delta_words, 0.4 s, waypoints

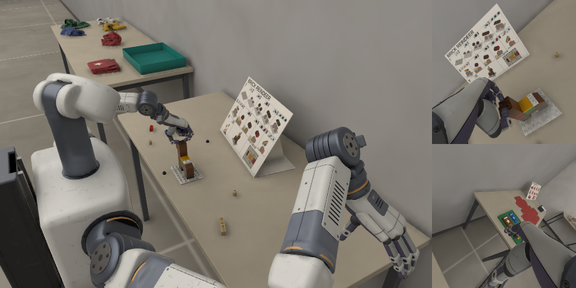R 290 524 454, 1 100 0, 80 0 -60, 96, tips 15 -12 123, 21 106 124, 4 106 125, -13 107 122, -28 104 102. L -154 724 1178, 3 100 1, -92 3 -38, 8, tips 18 -30 105, 18 -62 107, 7 -44 64, -10 -42 57, -22 -42 51. Base. Camera 853, -1 53 85, 100 2 0

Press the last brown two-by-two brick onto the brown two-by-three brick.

R right 1 away 2 tipaway 0 L left 1 down 4 tipleft 1 close 8t500498499i501503499m500500499r500499499l500500500 B500500500
